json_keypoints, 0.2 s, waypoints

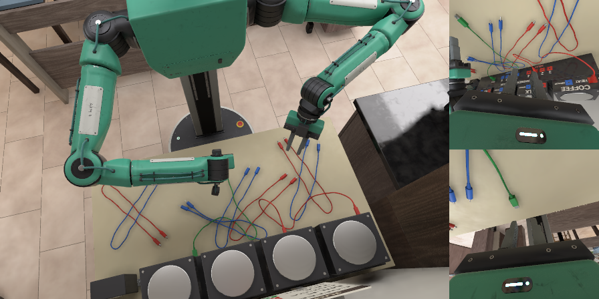R 391 -4 92, -50 7 -86, -14 -99 0, 26. L 472 243 223, 40 -31 -86, 60 80 -1, 26. Base. Camera 801 -32 1098, -40 5 -91, 23 97 -4
{"right": {"points": [450.9, -12.9, 195.7, 393.9, 18.9, 92.4, 387.3, -27.0, 92.4]}, "left": {"points": [423.4, 280.4, 326.3, 485.6, 261.8, 222.7, 458.0, 225.0, 223.0]}, "base": [0.0, 0.0, 0.000]}

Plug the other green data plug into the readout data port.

{"right": {"points": [448.6, 14.8, 187.0, 388.0, 39.2, 83.7, 387.0, -7.2, 83.7]}, "left": {"points": [409.5, 331.7, 341.1, 470.1, 308.7, 237.6, 440.0, 274.0, 237.9]}}
